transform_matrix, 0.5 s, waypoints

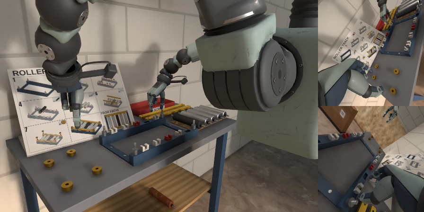R 581 -95 85, 2 0 -100, 1 100 0, 30, tips 13 9 104, 12 67 105, 5 36 59, -8 33 53. L 400 336 192, 0 -1 -100, -91 42 0, 29, tips 13 -11 104, 12 -67 105, 5 -37 62, -8 -34 55. Base. Camera -71 536 375, 68 -67 -29, -70 -71 2
right matrix: -1.000 0.009 0.021 0.581 0.009 1.000 -0.004 -0.095 -0.021 -0.004 -1.000 0.085; gripper: 0.030; thumb: 0.013 0.009 0.104; index: 0.012 0.067 0.105; middle: 0.005 0.036 0.059; ring: -0.008 0.033 0.053
left matrix: -0.424 -0.906 -0.003 0.400 -0.906 0.424 -0.011 0.336 0.011 -0.002 -1.000 0.192; gripper: 0.029; thumb: 0.013 -0.011 0.104; index: 0.012 -0.067 0.105; middle: 0.005 -0.037 0.062; ring: -0.008 -0.034 0.055
base: 0.000 0.000 0.000

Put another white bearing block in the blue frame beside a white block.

right matrix: -1.000 0.008 0.021 0.506 0.008 1.000 -0.003 -0.097 -0.021 -0.003 -1.000 0.126; gripper: 0.029; thumb: 0.013 0.011 0.104; middle: 0.005 0.037 0.062; ring: -0.008 0.034 0.055
left thumb: 0.013 -0.010 0.105; middle: 0.005 -0.037 0.061; ring: -0.008 -0.034 0.054
